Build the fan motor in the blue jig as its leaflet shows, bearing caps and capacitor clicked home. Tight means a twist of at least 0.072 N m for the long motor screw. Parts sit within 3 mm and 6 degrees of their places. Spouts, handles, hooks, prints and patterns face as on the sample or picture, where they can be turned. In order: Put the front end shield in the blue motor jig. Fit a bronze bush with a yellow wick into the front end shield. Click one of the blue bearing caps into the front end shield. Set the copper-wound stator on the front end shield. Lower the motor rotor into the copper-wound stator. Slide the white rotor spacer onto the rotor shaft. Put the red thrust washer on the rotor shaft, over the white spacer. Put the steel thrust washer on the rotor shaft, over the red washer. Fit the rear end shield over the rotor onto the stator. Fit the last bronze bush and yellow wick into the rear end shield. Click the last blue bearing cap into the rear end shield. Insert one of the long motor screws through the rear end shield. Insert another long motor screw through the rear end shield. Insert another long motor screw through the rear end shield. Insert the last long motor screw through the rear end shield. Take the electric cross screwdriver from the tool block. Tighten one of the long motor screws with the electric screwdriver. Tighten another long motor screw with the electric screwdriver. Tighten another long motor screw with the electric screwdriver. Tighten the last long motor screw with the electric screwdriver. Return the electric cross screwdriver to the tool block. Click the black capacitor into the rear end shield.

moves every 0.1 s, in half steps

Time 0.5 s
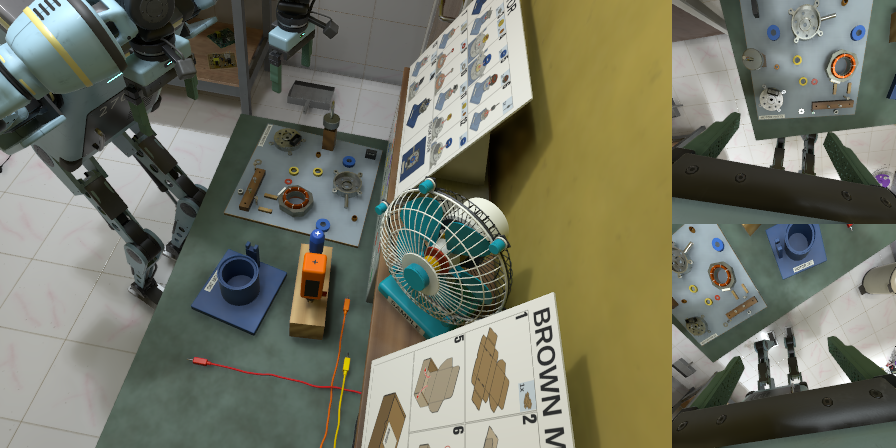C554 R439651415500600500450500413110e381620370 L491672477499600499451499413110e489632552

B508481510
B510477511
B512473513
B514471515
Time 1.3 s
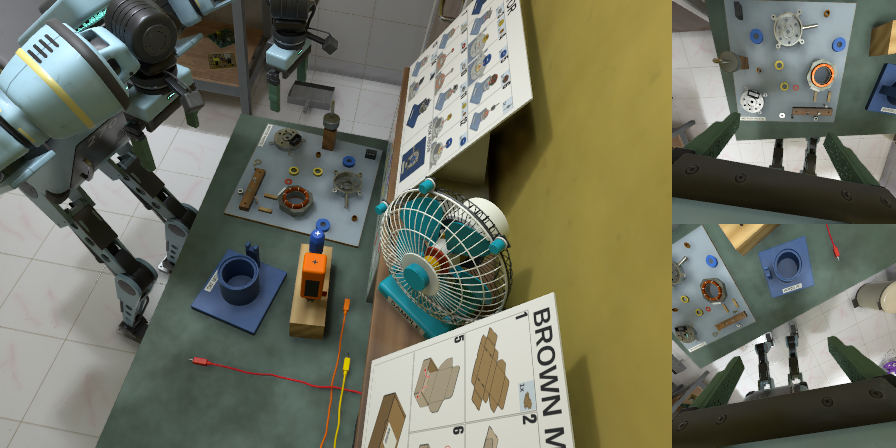C554 R444651395500600500458500409110e390620345 L491672461499600500459499409110e481632536

B517463519
B517463519
B516465518
B515467518
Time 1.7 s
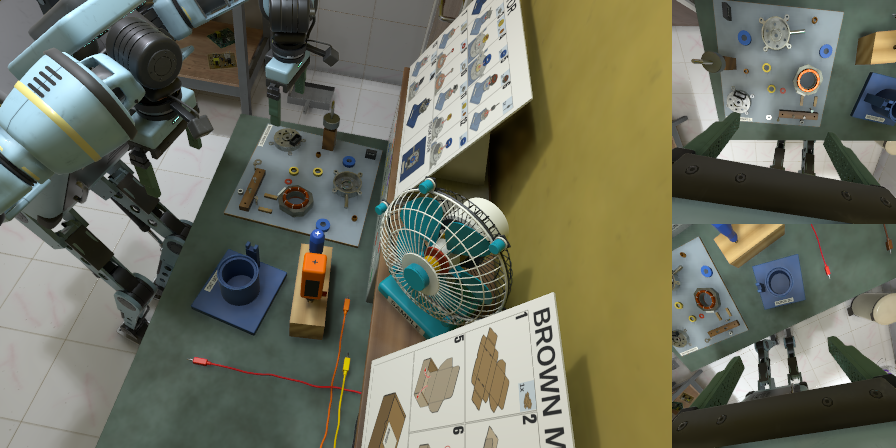C554 R449651381500600500463501407110e397620329 L491672450499600500464499407110e477632525

B515469517
B513471515
B512474513
B510479511
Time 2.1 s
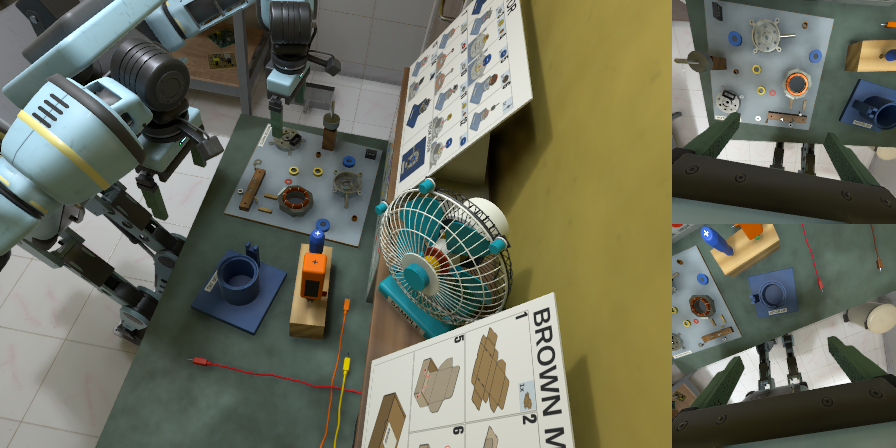C554 R453651371500600500468501405110e404620316 L492672442499600500468499405110e475632516

B508483509
B505487507
B504491505
hold
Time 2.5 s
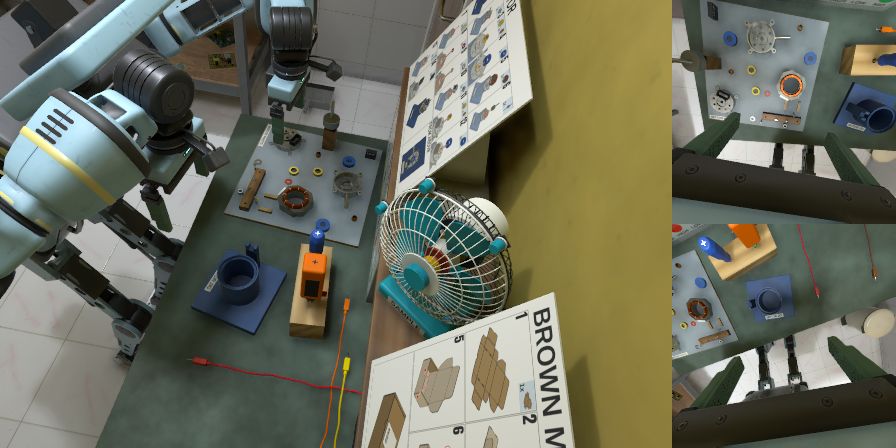C554 R455651367500600500470501405110e407620311 L492672438499600500470499404110e474632512

hold
hold
hold
hold
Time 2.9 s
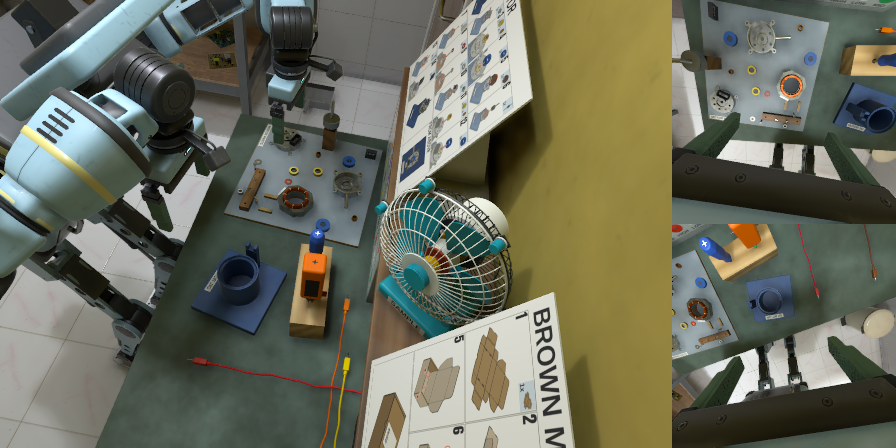C554 R455651367500600500470500405110e408620311 L493672439499600499470499404110e474632512

hold
hold
hold
R500496500e508508498 L500496500e504506498
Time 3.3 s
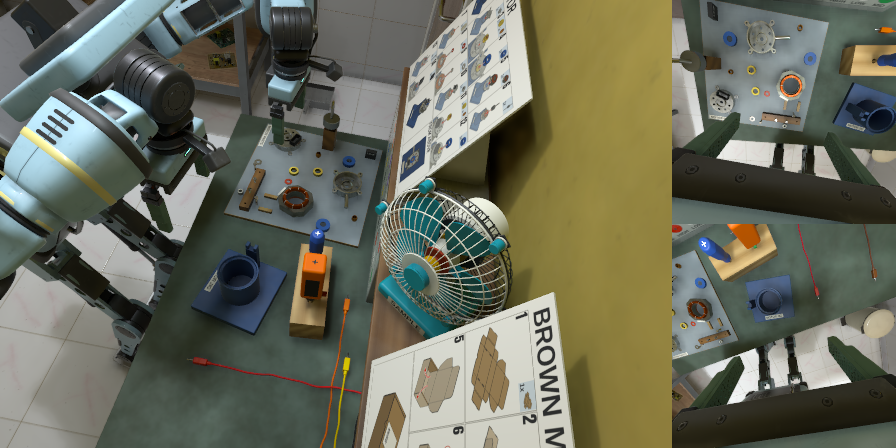C554 R455651367500600500470500405110e408620311 L493672439499600499470499404110e474632512

R498482500e530524495 L498482500e516520497
R498466502498500498500e544528498 L500462500498500498500e520524491
R500452502e538512506 L500448500e519514487
R498446502e520484509 L498446500500500498500e515506481
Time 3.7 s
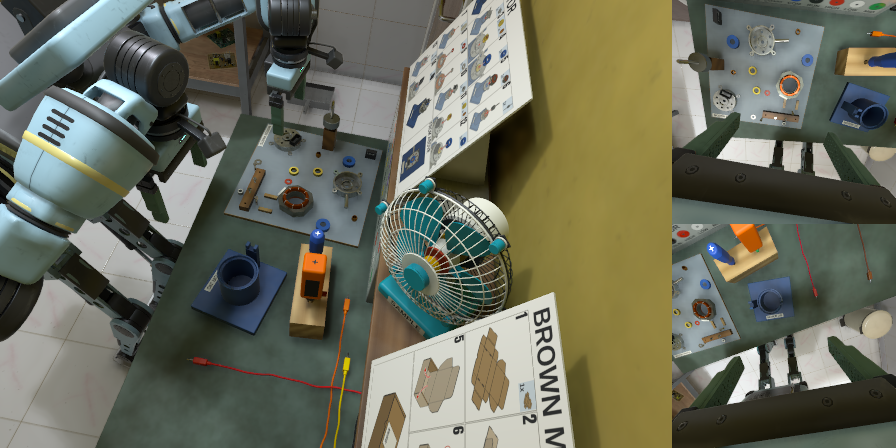C554 R455643367502600500470500405110e415624311 L492664439500600499470499405110e477635510

R498448500e500462508 L498448500e507494482
R498458500e492458506 L500458498e503492484
R502472498e492466502 L502472498e501498486
R506486498502500502500e492474500 L504488498500500502500e498496492
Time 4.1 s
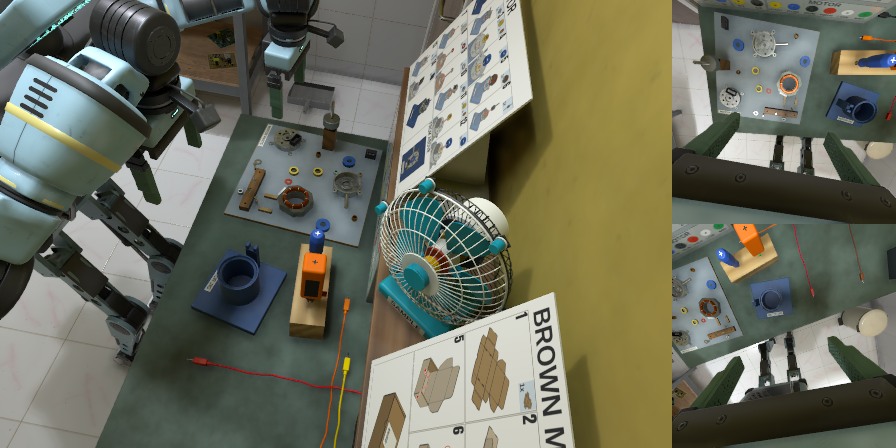C554 R454634367501600500470500405110e414616312 L492654439501600499470499405110e478634506

R506502498 L504504500502500504500e498500498
R502508498500500502500
R500500500 L500500500500500500500
hold
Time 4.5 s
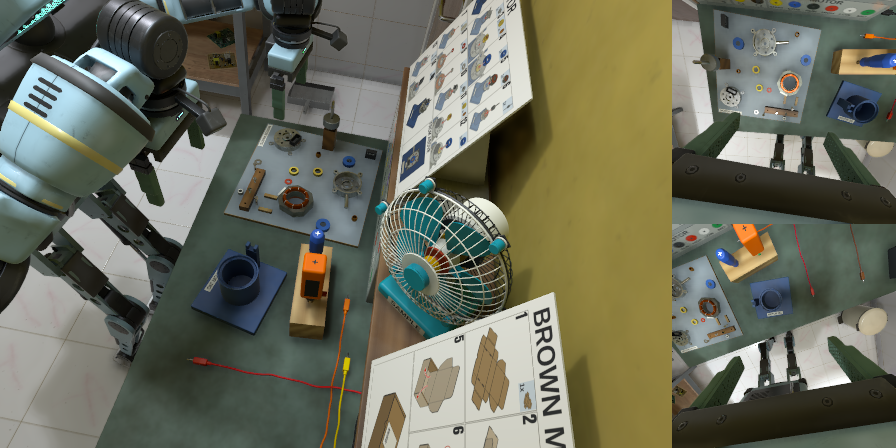C554 R455634367500600500470500405110e414615312 L493655438499600500470499404110e478634506

hold
R499498478e483494487 L506508502500510500500e498496506
R498500454500502500500e465488474 L516524505500522500500e495492514
R497500432500506500500e447482467 L530548507500536500500e491492526
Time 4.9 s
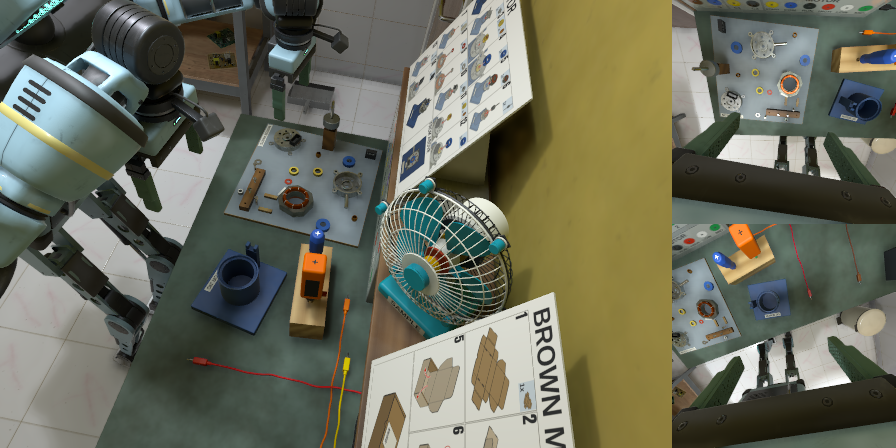C554 R455634362500600500470500405110e410614309 L494657439499600499463499407110e478633508

R498500420500506500500e436476467 L539570512500548498500e491496528
R498498414500504500500e433476469 L547584516500554498500e497520524
R498496412500504498500e437480475 L551590516500558500496e501540516
R498498412500506498500e451494476 L551596516500558500500
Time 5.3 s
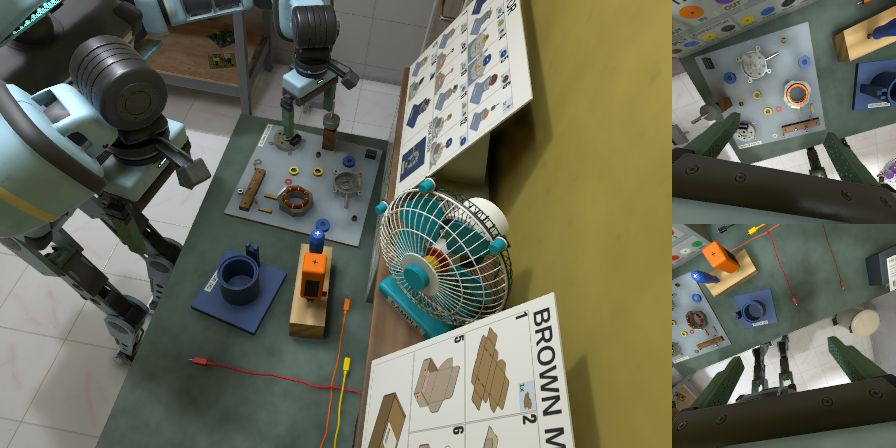C554 R455634344501600500466500406110e396609303 L504675442499600500430499428106e477637512

R498500412500506500500e465510476 L551596516500558498497
R498498414498506500500 L551592516500558498500
R498502412 L551596516500558498496
R498498412500504500500 L551594516500558498500
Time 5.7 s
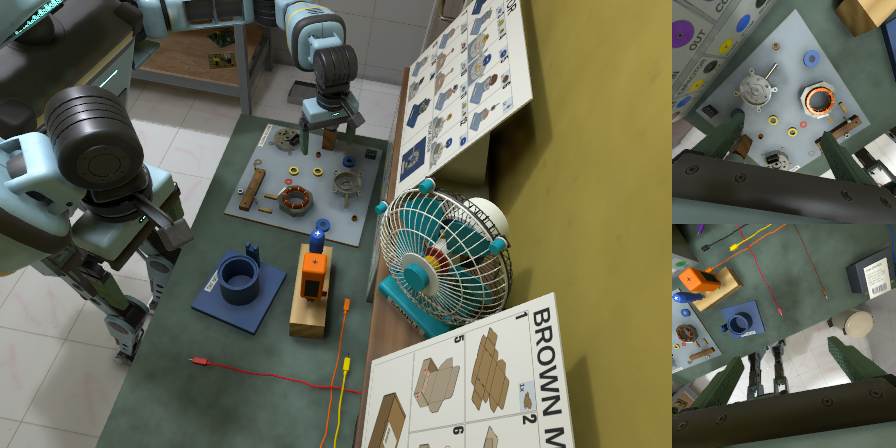C554 R455634324501600500462500407110e390612298 L515696446499600500406499465099e477648513

R498500412500506500500 L551594516500558498497
R498500412498506500500e482508489 L549594514500558498500
R498500412498506500500e482500493 L547592514500556498497
R498498414e486496497 L539578512500548498500
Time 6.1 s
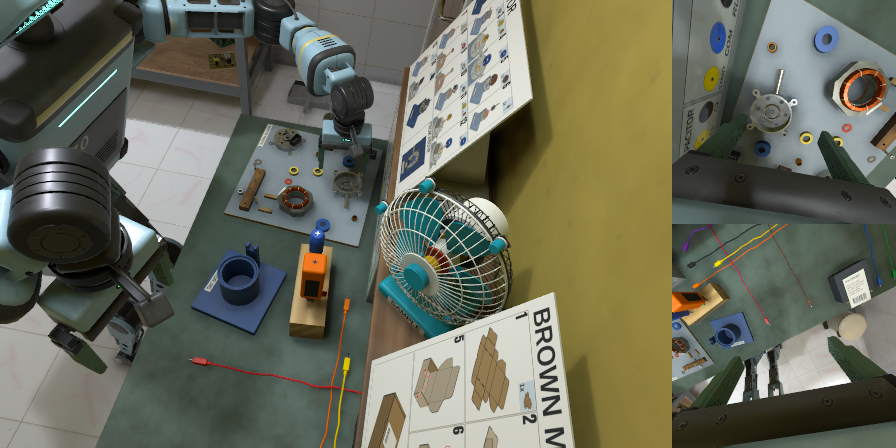C554 R454634305501600500458500409110e386614295 L526717450500600500400500507093e478657510

R498500416500506500500e492496500 L528562509500536500495
R497498430 L514538503500522500500
R498498448498504500500 L506516500
R499500472 L502508500500502498500
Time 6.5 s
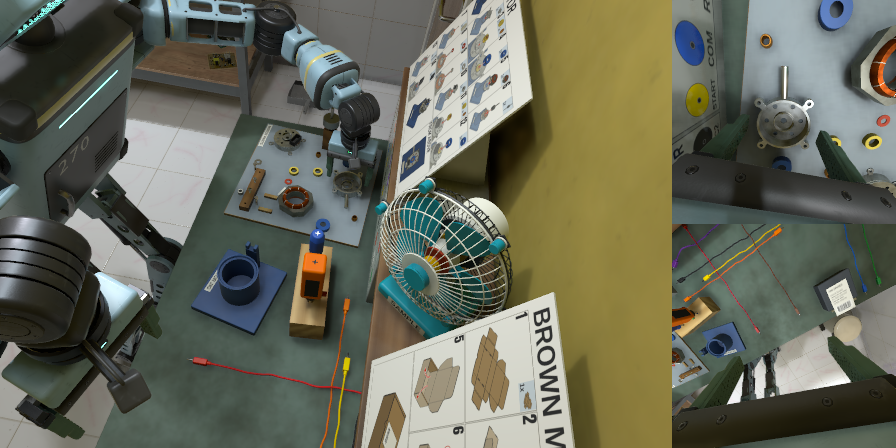C554 R454634290500600500455500411110e385614295 L530726451500600500403500525088e478661507

R500500490
hold
hold
L500514500
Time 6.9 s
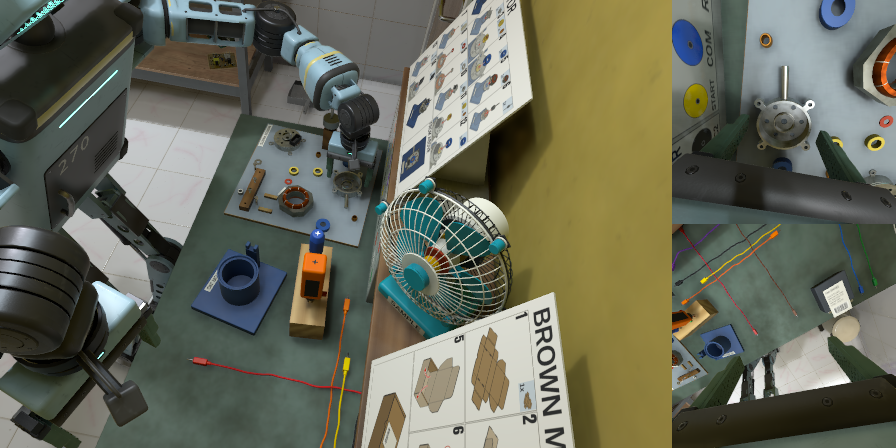C554 R454634288500600500455500411110e385614295 L530727451501600500403501525088e478661507

L500530502
L498530502
L500518500
L500510500
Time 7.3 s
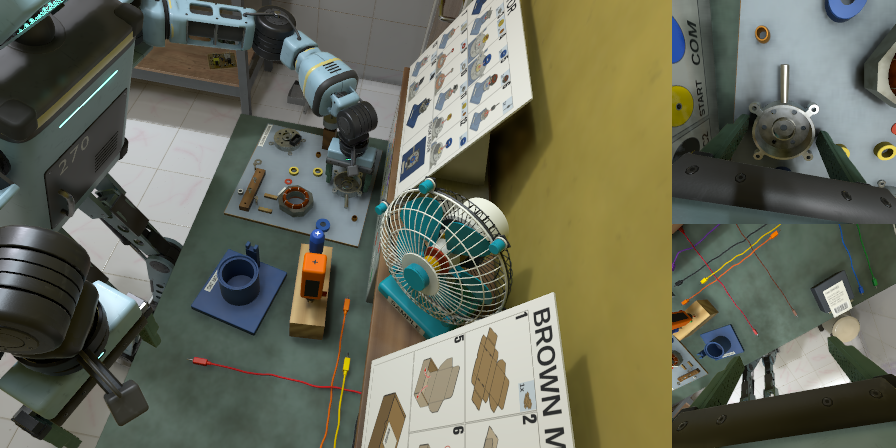C554 R454634288500600499455500411110e385614295 L530732452500600500403500525088e478664507

hold
hold
L500498500500500500483
hold
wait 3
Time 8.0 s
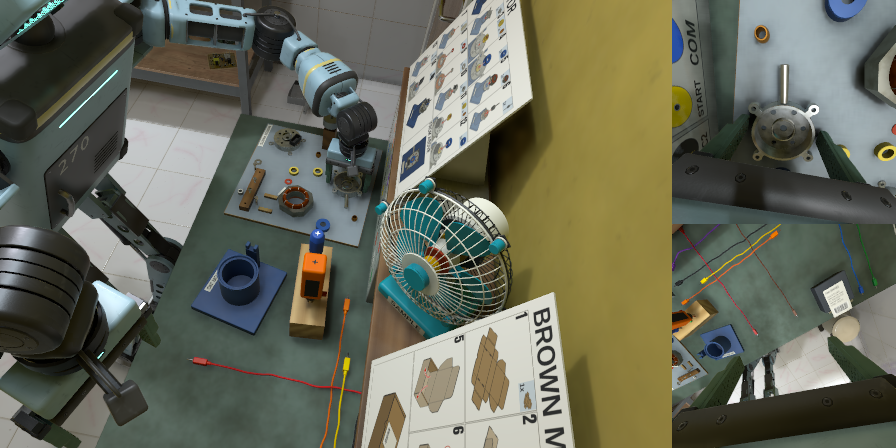C554 R454634288500600500455500411110e385614295 L530732452500600500403500525083e478664507

hold
hold
hold
L500480500500490500497e502484500
L498458498500478500500
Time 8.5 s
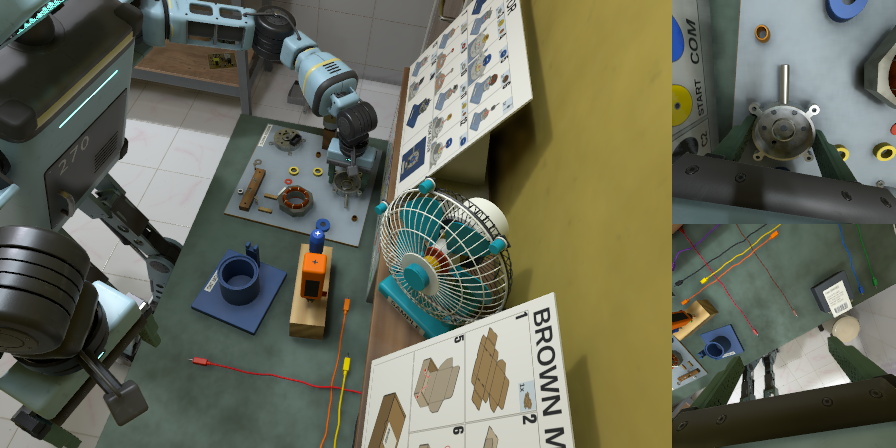C554 R454634288500600500455500411110e385614295 L530731452500600500402500522074e478663507

L494434492500462500500
L487426485500448502500
L481422475500442500500
L474430465500440500500
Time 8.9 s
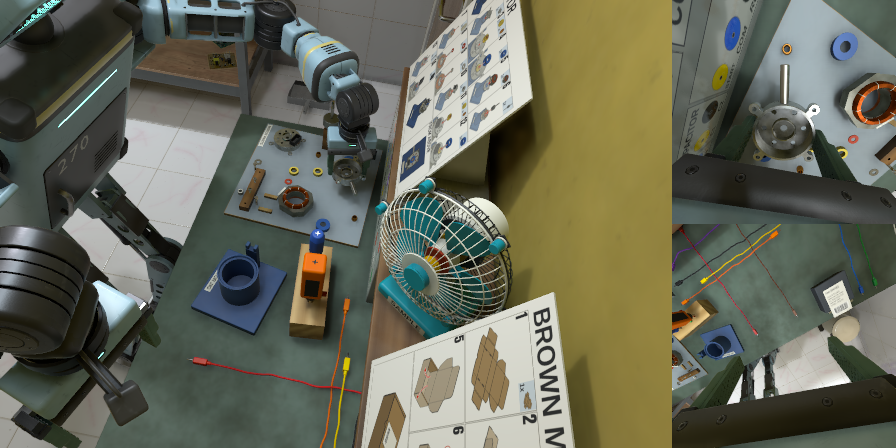C554 R454634288500600500455500411110e385614295 L528716448500600500401500487074e479656508

L464442452500438502500e507472482
R500500500 L457452442498438502500e507474476
L449464434500438500500
L443468425500438500500
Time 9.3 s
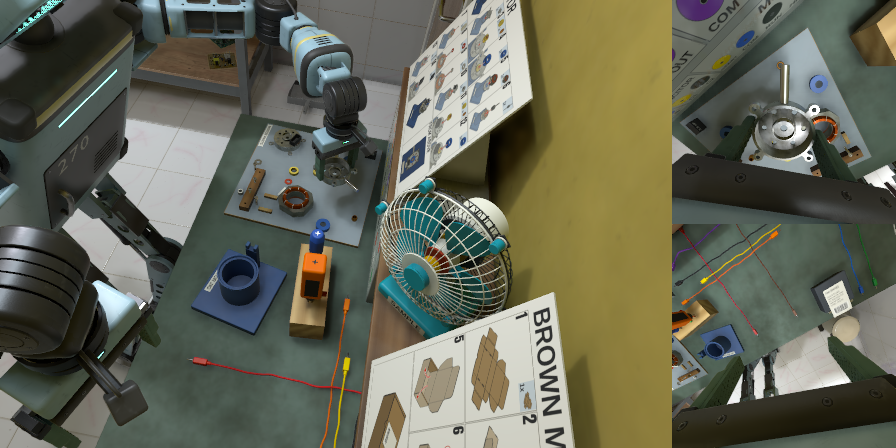C554 R454633288501600499455500411110e385614295 L519705436500600500417500444074e480652503

L438478421500438500500
L438480417498438500500
L436482415498438502500e505488440
L436482417500438502500
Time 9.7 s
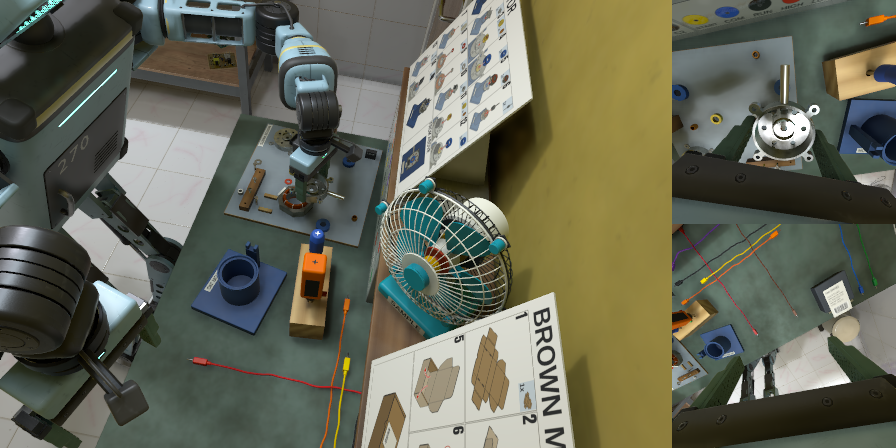C554 R454634288500600499455500411110e385614295 L505700418500600500451500413074e481650491

L436480417500436500500
L436480417498438500500
L436480415498438502500
L438482417500438502500e488486423
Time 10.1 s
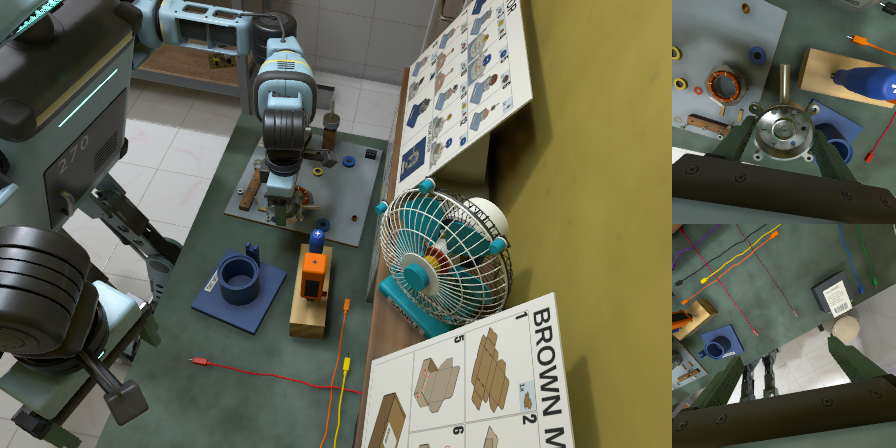C554 R454634288500600499455500411110e385614295 L491696399500600500496500400074e481648475

L440486419500438500500e484484423
L440490421500438500500e480490425
L445498429500440500500e477498429
L449508435498438500500e477504439
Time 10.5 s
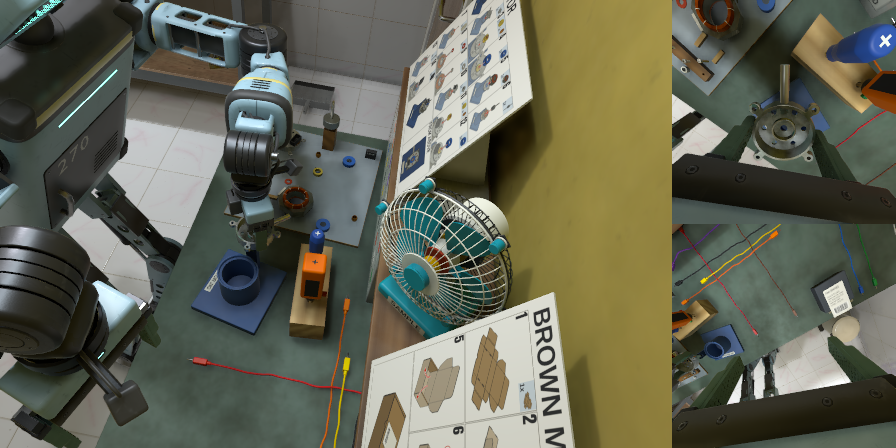C554 R454634288500600499455500411110e385614295 L479694382500600501541501409074e476646458

L458526448498438500500e480512451
L468540458500440500500e482520459
L481548473500448500500e487526473
L489546485498460500500e493524488
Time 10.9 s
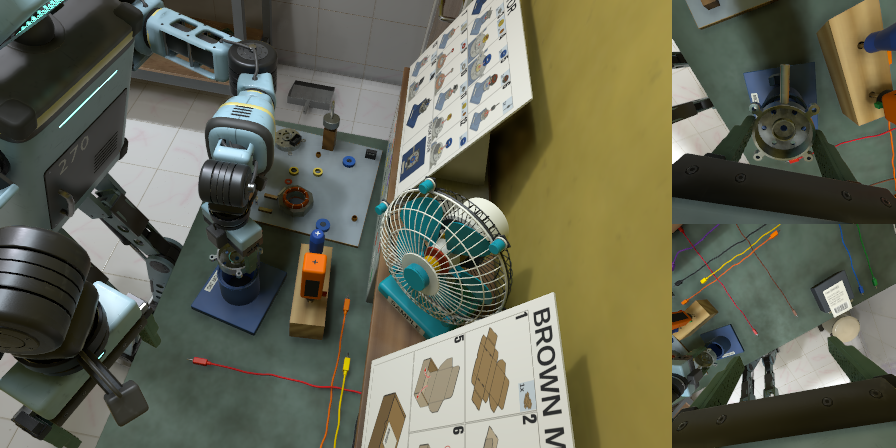C554 R454634288500600500455500411110e385614295 L472702372500600501576501435074e473650449

L494536496498476500500e498520496
L498524498500488500500e500512500
L500510500
hold
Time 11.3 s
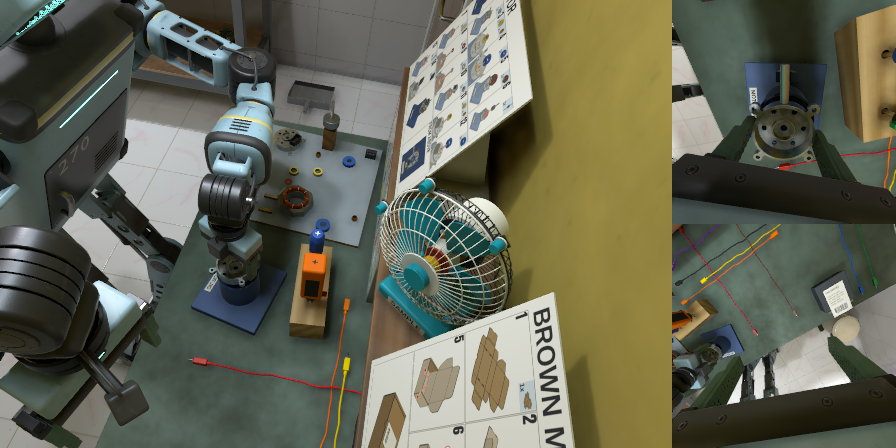C554 R454634288500600500455500411110e385614295 L471708372500600501584501445074e472653448

hold
hold
L502504502
L504508504
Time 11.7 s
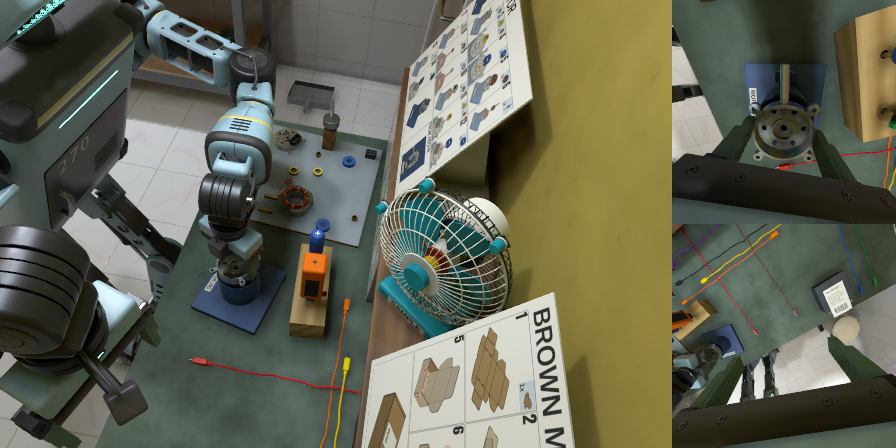C554 R454634288500600500455500411110e385614295 L471709372500600501584500445074e472653448

L504514504
L502518502
L500520500
L500518500
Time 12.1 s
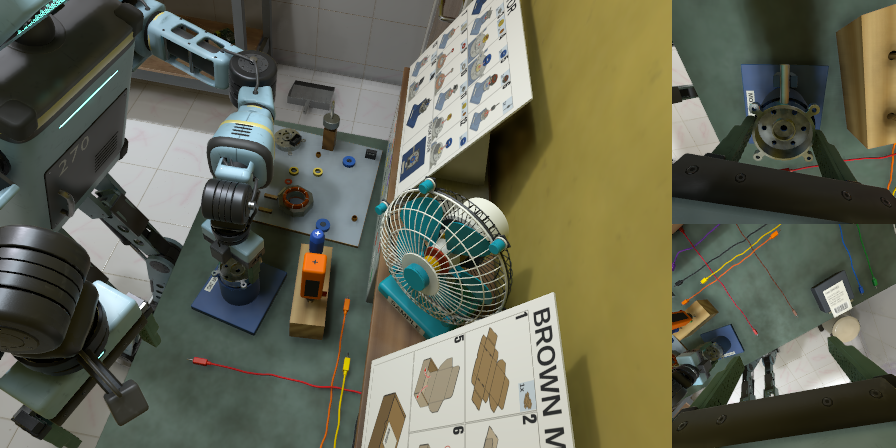C554 R454634288500600500455500411110e385614295 L471712372500600501584500445074e472655449

hold
hold
hold
L500502502502500500512
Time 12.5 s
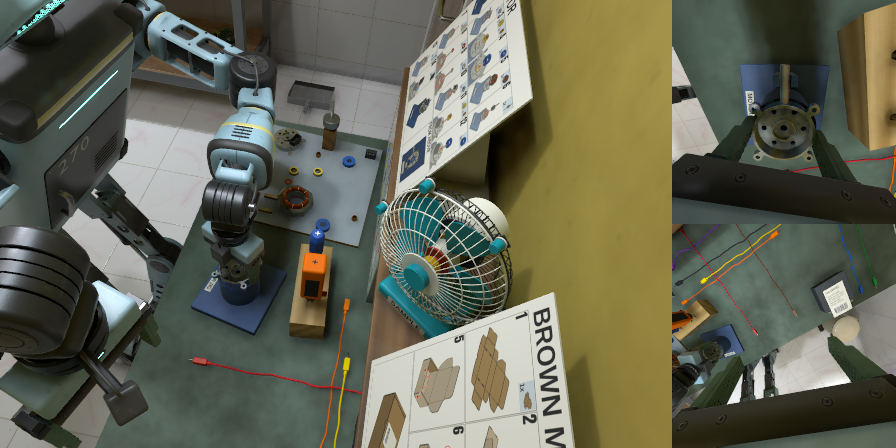C554 R454634288500600500455500411110e385614295 L471713372500600501584501445075e472656449

hold
hold
hold
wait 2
L500478498498504500500
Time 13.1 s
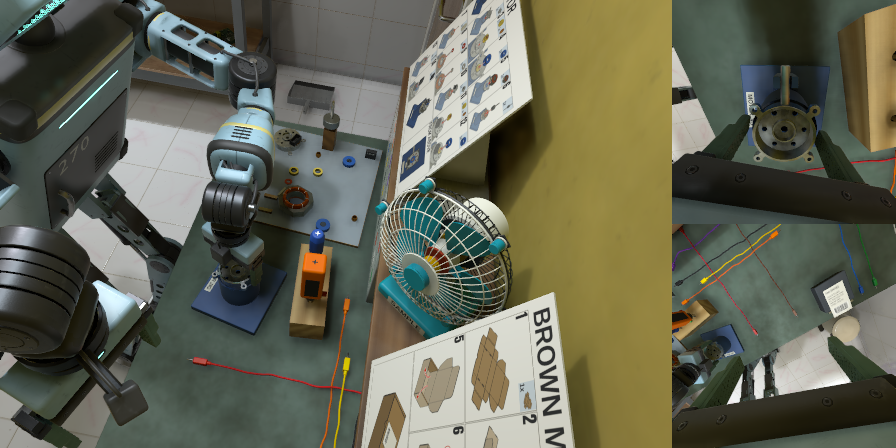C554 R454634288500600500455500411110e385614295 L471713373500600501584501445086e472656449

L500452498498508500500
L504420502500516498500
L508400506500524498500e502442504
L525394519500532496500e507436518
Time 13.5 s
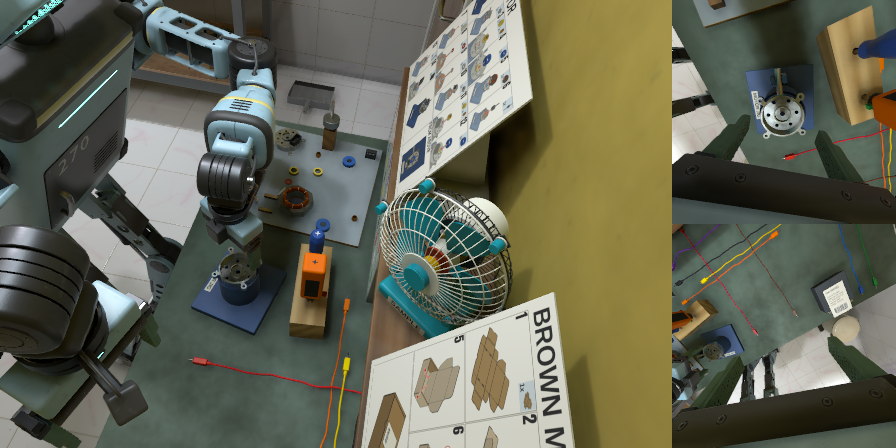C554 R454633288501600499455500411110e385614295 L473694373501600500574499433086e473647449

L544406534500538496500e512446535
L567436555500540496500
L585466568500538494493
L593500574502534496500
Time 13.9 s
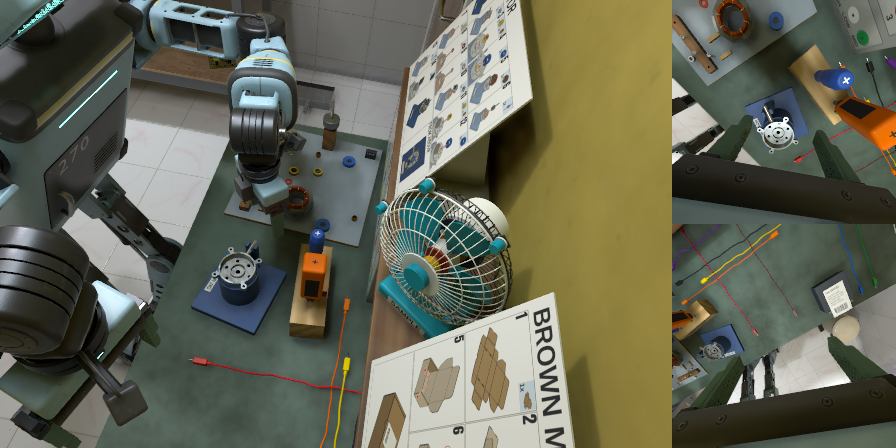C554 R454634288500600500455500411110e385614295 L488683386505600499552497415079e477640460

L593516574502530496489
L592524576502530496500
L593524574500528496490e513510563
L593524574500528496500e509506559
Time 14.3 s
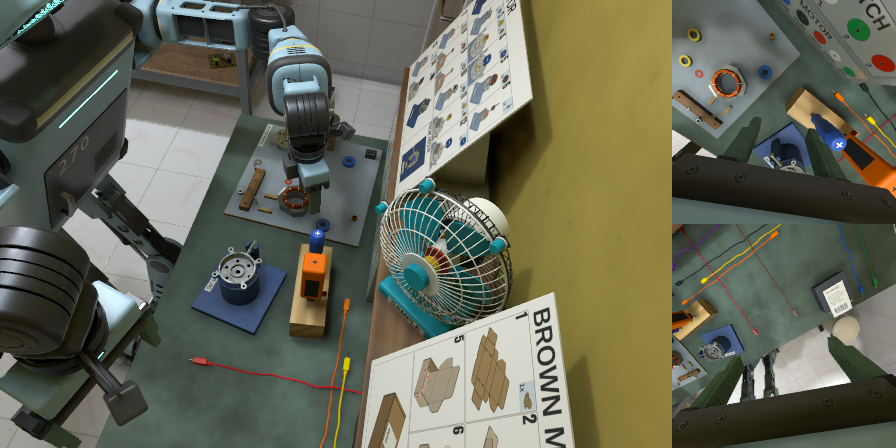C554 R454634288501600500455500411110e385614295 L508687403507600499532496405059e481643474

L592526576502530496491
L591538574502530496500
L587548568502532494490
L573568560504534494500
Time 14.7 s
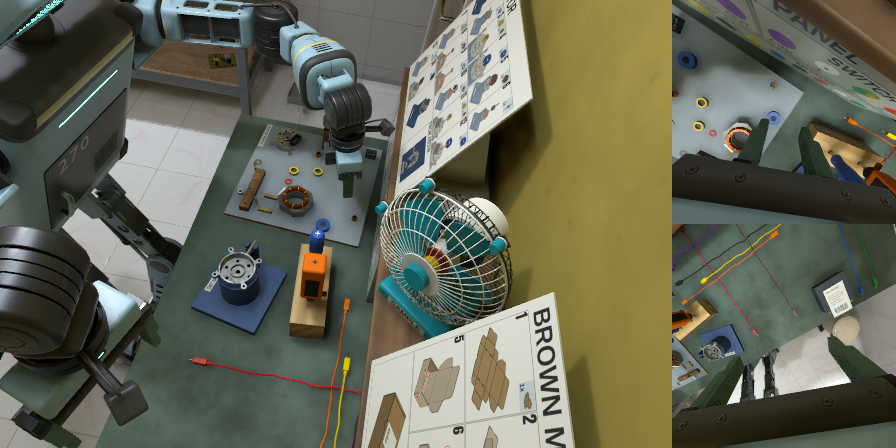C554 R454634288500600500455500411110e385614295 L527697419510600498509497400040e482647485

L558586547504536494491
L539604530502534494500e499544514
L523610517502532494494e498546508
L510598508502526496500e496544500
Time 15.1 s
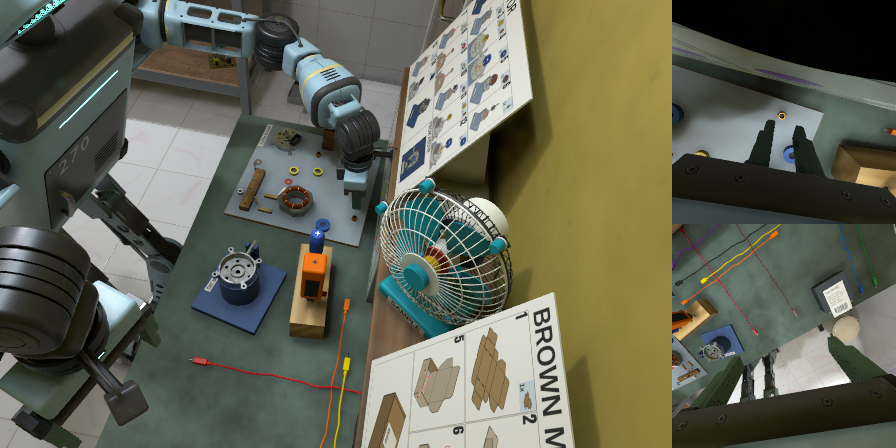C554 R454634288500600500455500411110e385614295 L535719425512599498484500401025e481657487

L502580502502520496500
L500552498500512498500
L500528498
L500510500500502498500
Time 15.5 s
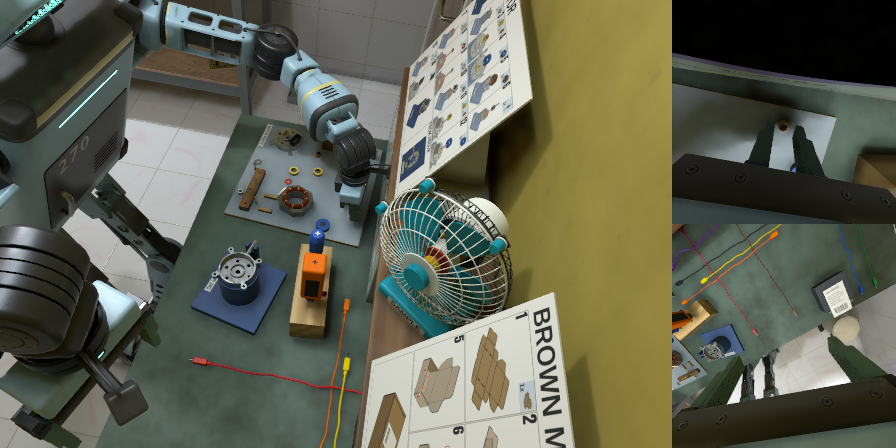C554 R454634288500600499455500411110e385614295 L535729425513599497477500403025e480663486

hold
hold
hold
L500506500
L500514500
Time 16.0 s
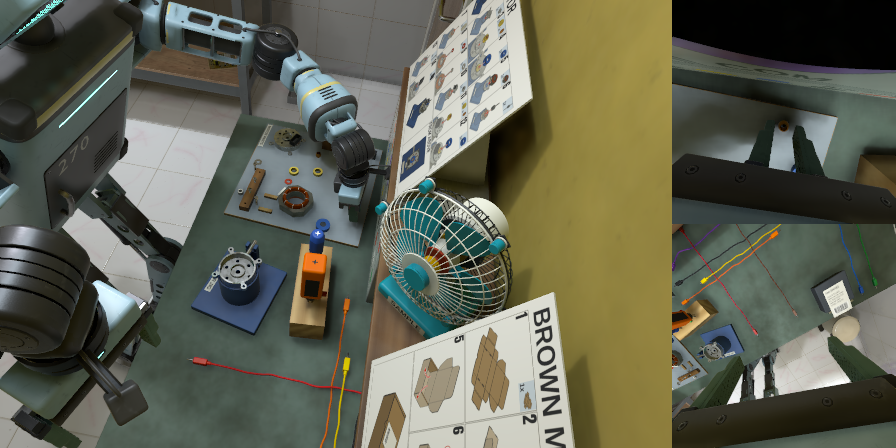C554 R454634288500600500455500411110e385614295 L535730425514599497476501403025e480663487

L500516500
L502510500
hold
hold
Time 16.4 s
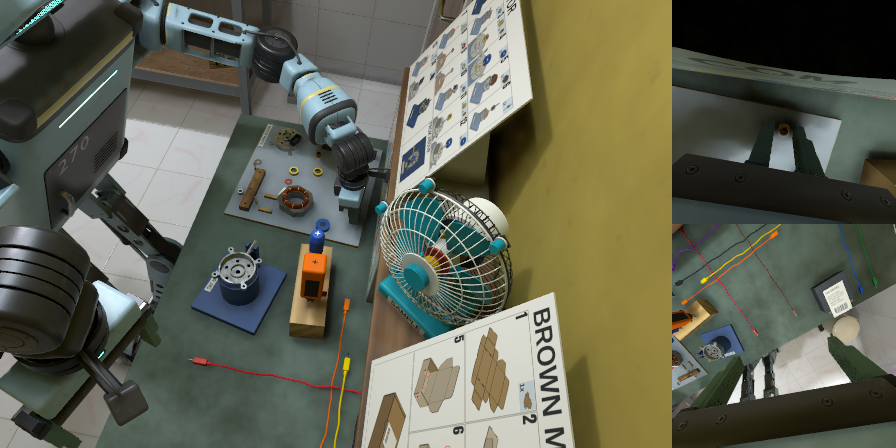C554 R454634288500600500455500411110e385614295 L535732426514599497476501403025e480664486

L498500500500500500486
hold
hold
hold
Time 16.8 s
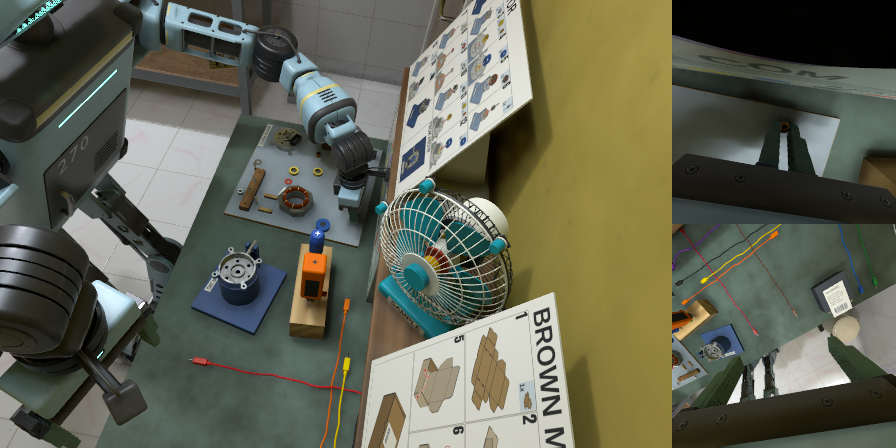C554 R454634288501600499455500411110e385614295 L535731425514599497476501403011e480664487

hold
hold
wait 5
L500500500
hold
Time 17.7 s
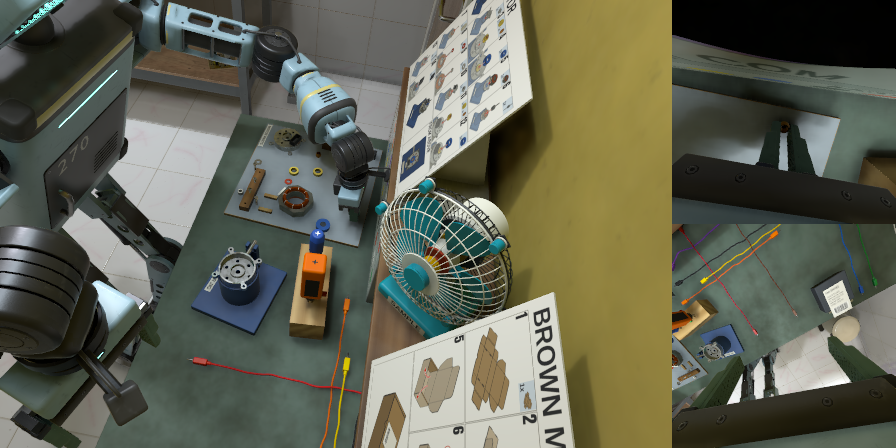C554 R454634288500600500455500411110e385614295 L535731425514599497476501403011e480664487

hold
hold
L500500500
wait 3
L500500500500500500513
hold
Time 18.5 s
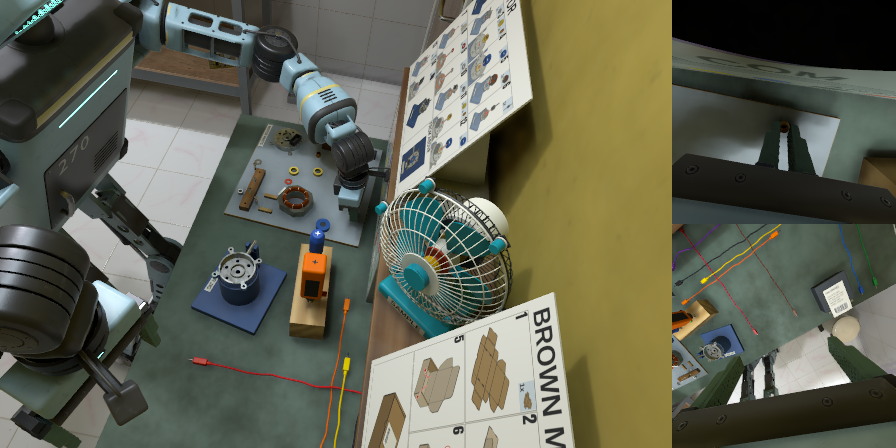C554 R454634288500600499455500411110e385614295 L535731425514599497476501403018e480664487

hold
hold
L500498500
L500490500
L500486500
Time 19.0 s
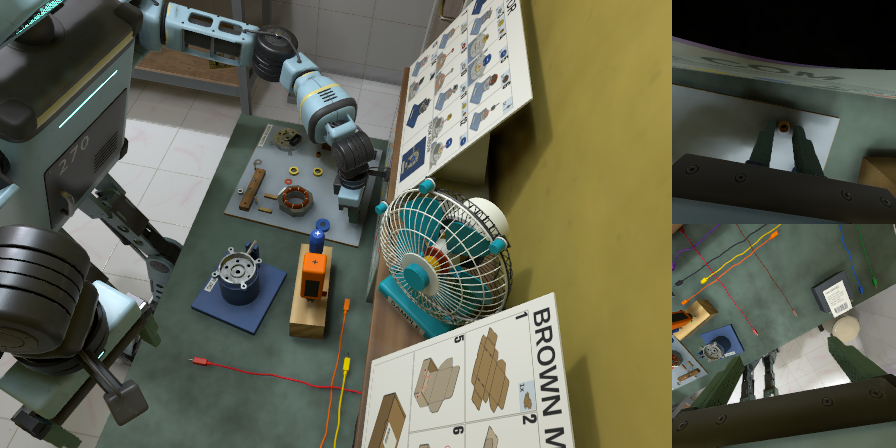C554 R454634288500600500455500411110e385614295 L535731425514599498476501403024e480664487

L500490500
hold
hold
hold
L502494500
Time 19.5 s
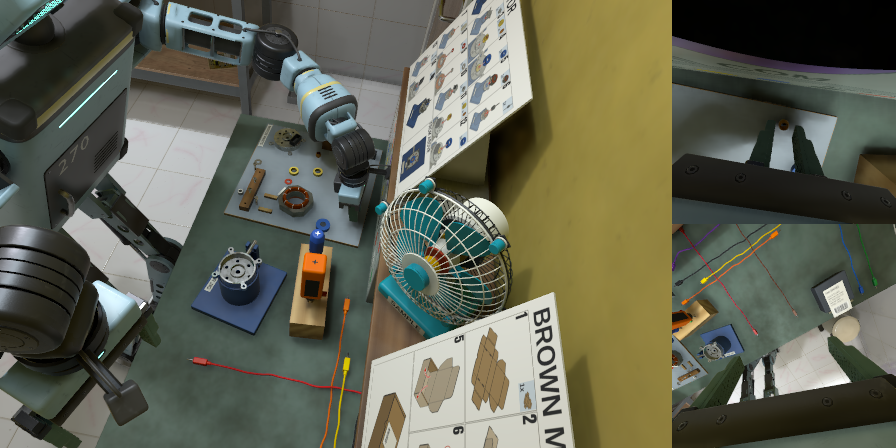C554 R454634288500600500455500411110e385614295 L535729425514599497476501403024e480663487

L504490500
L502498500
L500508500
hold
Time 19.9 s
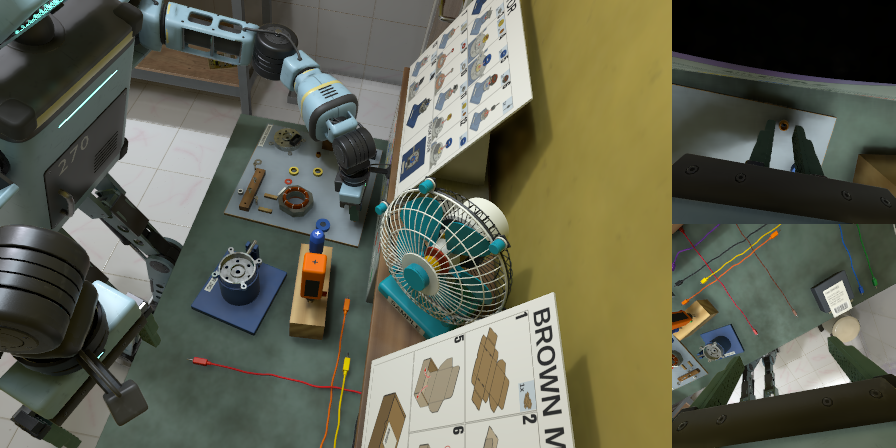C554 R454634288500600500455500411110e385614295 L535729425514599497476501403024e480663487

L500502500
hold
hold
L500510500
L500516500
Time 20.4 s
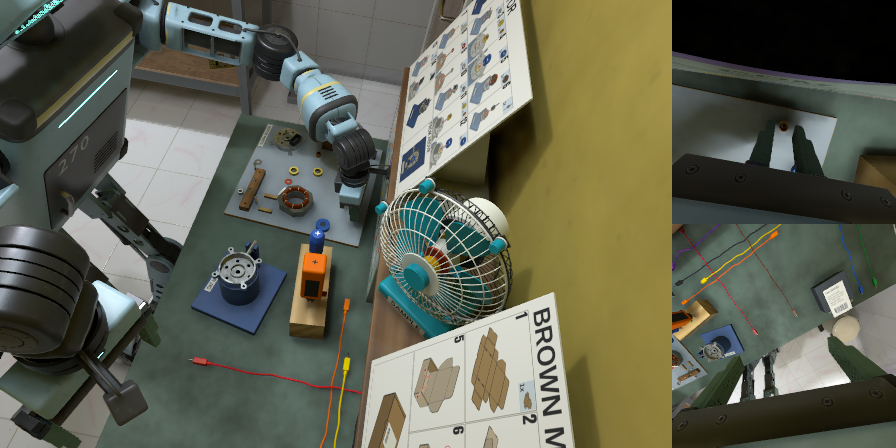C554 R454634288500600500455500411110e385614295 L535729425514599497476501403024e480664487

L500516500
L500510500
hold
hold
